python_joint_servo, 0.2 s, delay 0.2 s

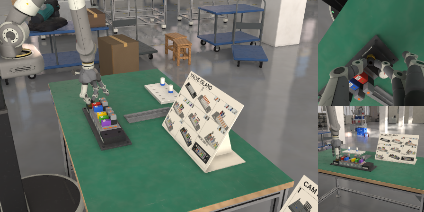R joints 21 32 -2 141 7 9 -71, 361 -130 77, 0 0 -100, 81 59 0, 15, tips 0 -21 175, 30 95 176, 0 17 177, -30 107 171. Torso joints 866. Base. Camera -108 -1741 809, 43 80 -42, 88 -47 0
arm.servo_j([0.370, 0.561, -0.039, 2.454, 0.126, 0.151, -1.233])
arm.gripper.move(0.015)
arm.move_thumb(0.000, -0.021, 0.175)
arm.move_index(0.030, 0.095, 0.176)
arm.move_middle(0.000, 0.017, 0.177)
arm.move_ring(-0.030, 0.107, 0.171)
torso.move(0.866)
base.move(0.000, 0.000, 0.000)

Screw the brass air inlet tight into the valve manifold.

arm.servo_j([0.369, 0.562, -0.041, 2.451, 0.123, 0.157, -1.234])
arm.gripper.move(0.000)
arm.move_thumb(0.000, 0.004, 0.163)
arm.move_index(0.030, 0.095, 0.177)
arm.move_middle(0.000, -0.019, 0.157)
arm.move_ring(-0.030, 0.108, 0.170)
